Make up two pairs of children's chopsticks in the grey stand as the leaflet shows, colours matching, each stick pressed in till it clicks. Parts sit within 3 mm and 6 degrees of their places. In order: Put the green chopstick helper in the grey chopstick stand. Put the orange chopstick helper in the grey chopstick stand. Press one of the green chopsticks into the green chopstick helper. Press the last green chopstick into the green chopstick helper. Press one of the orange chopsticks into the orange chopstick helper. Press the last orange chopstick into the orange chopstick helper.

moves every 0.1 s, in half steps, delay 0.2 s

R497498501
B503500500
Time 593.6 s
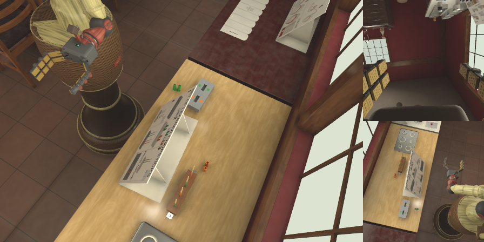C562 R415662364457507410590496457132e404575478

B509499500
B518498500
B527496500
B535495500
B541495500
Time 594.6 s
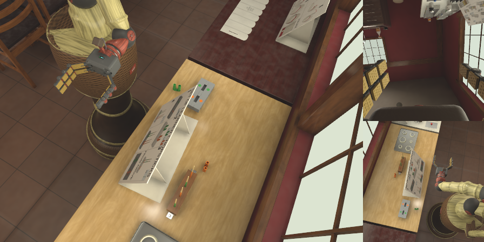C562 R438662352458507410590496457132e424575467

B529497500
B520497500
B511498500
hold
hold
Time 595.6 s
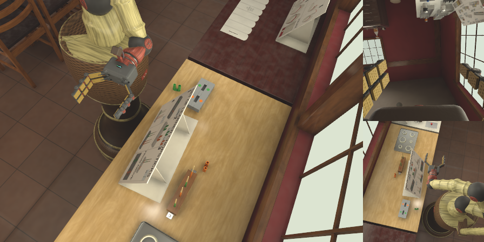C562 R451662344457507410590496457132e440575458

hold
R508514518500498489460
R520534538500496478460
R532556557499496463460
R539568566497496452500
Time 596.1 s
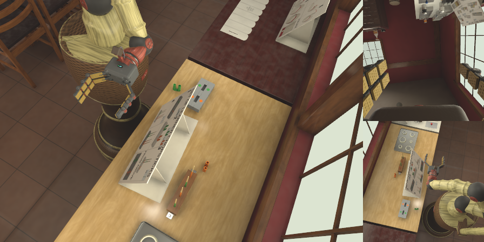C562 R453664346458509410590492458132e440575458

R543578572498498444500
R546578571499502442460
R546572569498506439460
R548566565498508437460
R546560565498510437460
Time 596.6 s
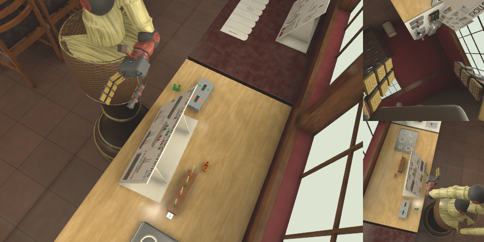C562 R463682363466522409578453459112e438580460

R544554564498512439465
R544548564496514438500
R547544563496516438500
R547540563495518440500
R546536565495520440500
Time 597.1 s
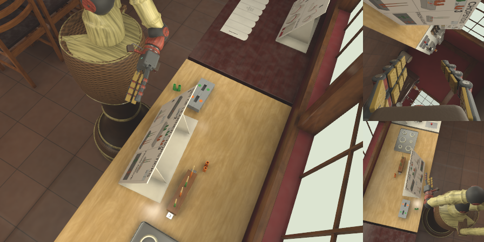C562 R475696379472534410538418457066e440585460

R544532564495522440500
R542530563497522441500
R541526561497524441500
R541524561497526441500
R541520561497528441500
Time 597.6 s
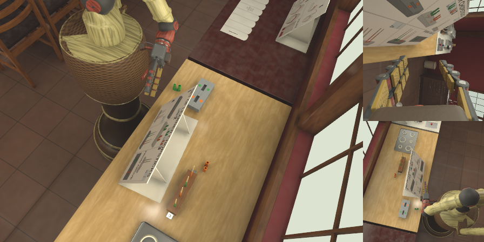C562 R487705395475542413486409461063e450586460

R540520563498528444500
R540518563498530444500
R540518564500530444500
R540516564500532444500
R541514565499532446500
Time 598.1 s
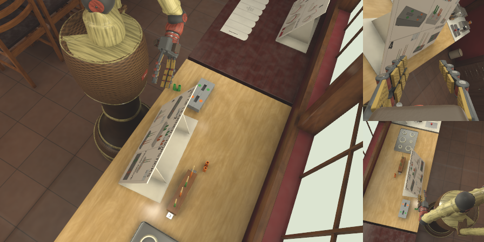C562 R497710409477549416441424472063e457588463

R541514567501534447500
R543514572501536447500
R543514577503536448500
R545514579503536448500
R543512579505532453500
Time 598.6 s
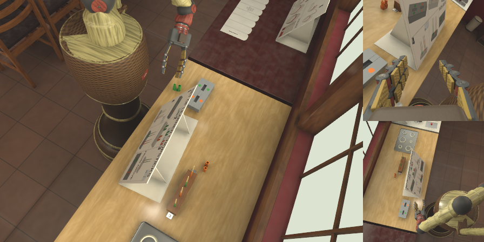C562 R509715428479558421407464499064e462590468

R540510573505528459500
R533508560505522470500
R523506541504516478500
R511502521502508488500
hold
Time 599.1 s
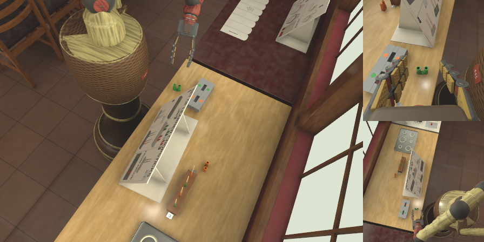C562 R519718445482566427402497521064e467593473

hold
hold
R498498499
R498502499e511498504
R497520492
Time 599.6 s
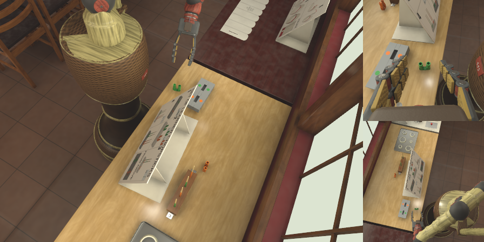C562 R521719447483567428403500523064e467593473

R495542485
R492562482
R492566482498500499500
R492558486
R494542489
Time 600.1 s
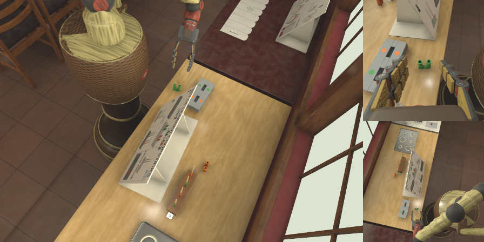C562 R520728444482566427403499524064e473596475

R496520494
hold
hold
hold
hold
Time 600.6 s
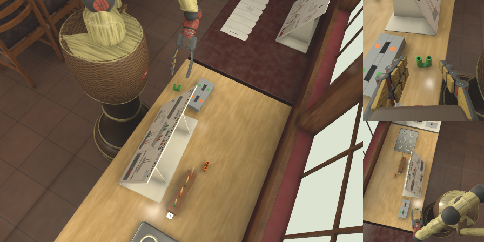C562 R519736443482566427403500523063e479601476

hold
R496496499
R496494499
hold
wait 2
R492512482
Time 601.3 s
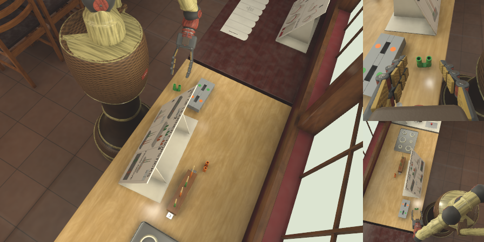C562 R519736443483566427403500523063e479600476

R487526467
R484536458
R490532460501498498488
R491526467
R492516477501498498473
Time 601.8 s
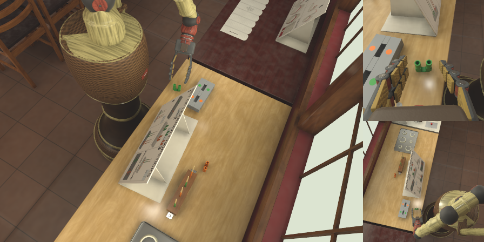C562 R517742437482566427403500524063e481602475

R494508487
R496502494500500500500
hold
hold
hold
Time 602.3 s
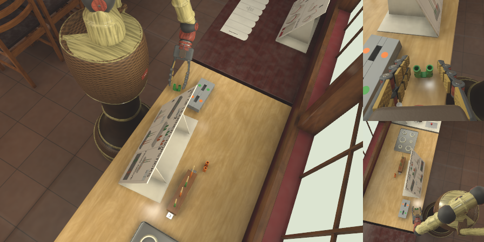C562 R516745432483566427403500523051e484604473

hold
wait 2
R498476499500496500500
R501456498500490500500
R510446497498476499500
R515452495498466499500
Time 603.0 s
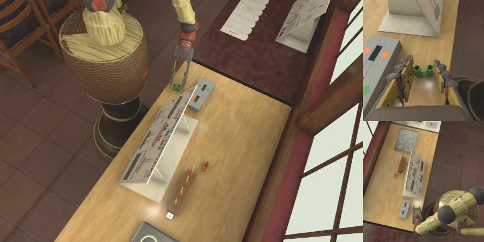C562 R516744432483566427402500522039e483603473

R523460496500460500500
R529468498500460500500
R531476497499460502500
R531480497497460501500
R533484498498460499500
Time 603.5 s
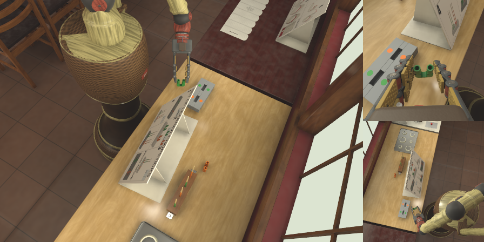C562 R520734432502567425400500498039e472594471

R532486500500460500500
R533490498500460500500
R533492498500460500500
R533498498500460500500
R533498498498460499500
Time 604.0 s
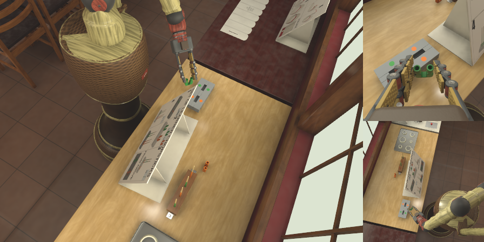C562 R530730432529566431408499460039e465590469

R534502496498460499500
R536502497500458500500
R538506495500458500500
R540508496501460498500
R537512497501466498500
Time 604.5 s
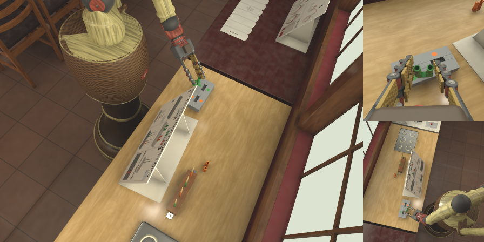C562 R540731431551567445428498431039e463589465

R533510498500472500500
R519506496500482500500
hold
R496498499
hold
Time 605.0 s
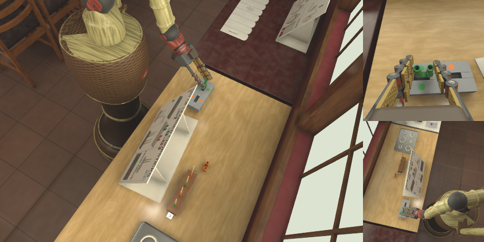C562 R549734431563567461449498414039e466590460

hold
R500504504503502499500e521502502
R501510509
R501510509
R499506504
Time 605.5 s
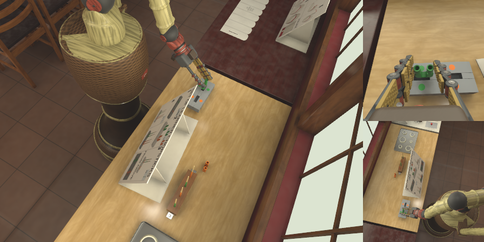C562 R549735431564567462449499414039e467590460

R497502501
R496506499
R496508499502500501500
R499508497
R499504497
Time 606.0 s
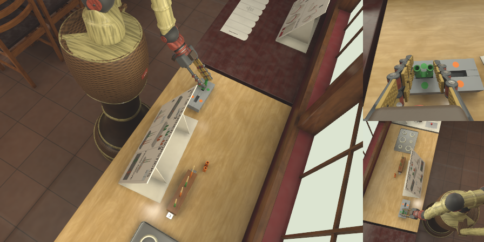C562 R549738432564567462449500414039e471592460

hold
hold
hold
R497504501
R497512501
R498514499
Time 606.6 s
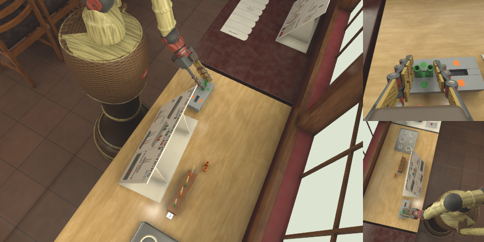C562 R549739432563568462449500414039e472593460

R498510499501500498512
hold
R496500499
hold
hold
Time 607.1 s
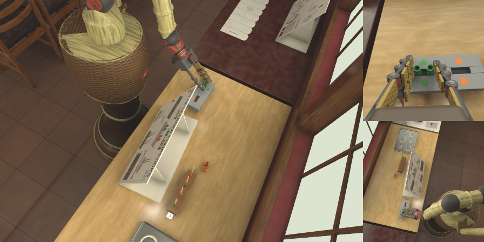C562 R549742432564567462449501414039e475595460

hold
hold
hold
R485478505
R472458511497498501500
R462436511490496503500
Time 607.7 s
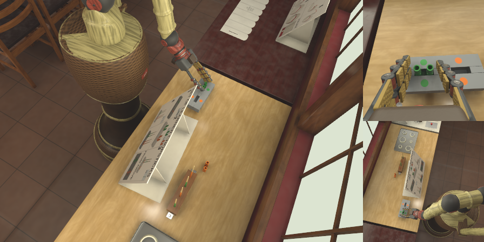C562 R549742432564567462449501414051e475595460

R458428499481496505512
R467426468473502509500
R481430437467510513500
R500436412465516519500
R511444399465518523500
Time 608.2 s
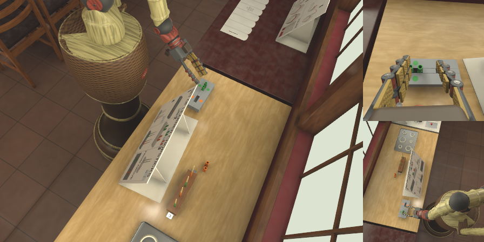C562 R541727431561565454450486414051e467583462

R522448393470522529500
R526452392474524533500
R530456394484524537500
R532460394491526539500
R534462395503524537500
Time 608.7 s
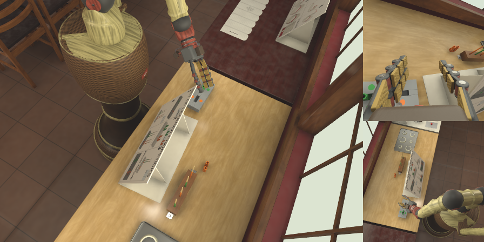C562 R545714406537562431446454430063e477574458

R536466396512522535500
R533472393523518530500
R531478392530514527500
R526488388535508520500
R521498388537504514500
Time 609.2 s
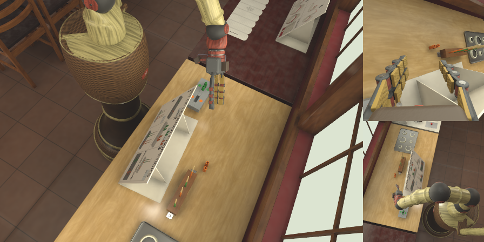C562 R554707380503575434450445434063e492569446

R508514390540498507500
R500524393540494501500
R486538396538490495500
R479550404536490490500
R469562413533488487500
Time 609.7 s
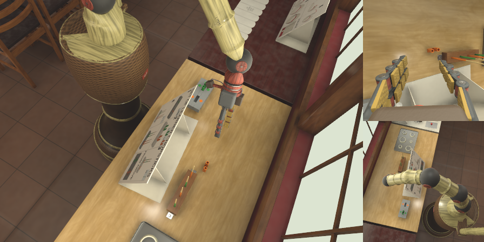C562 R557710352495593464453466418063e497570423

R466566421527488485500
R465564435523490485500
R467560451518492487500
R475548471511494489500
R482536485505496491500
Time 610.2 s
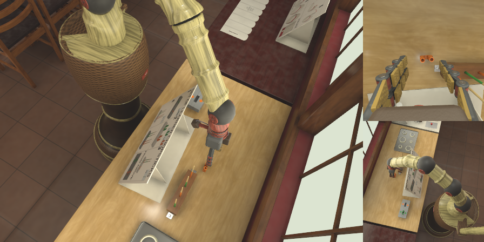C562 R549727332508599490458494409063e494582398

R491516495
hold
R499496502500500500500
hold
hold
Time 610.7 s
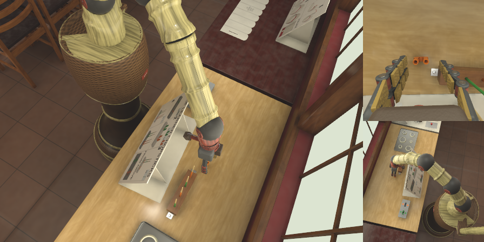C562 R546733328513599494460500408063e492588391

R502520507
R506542511502502501500
R508558512
R509552504500500500488
R504542501
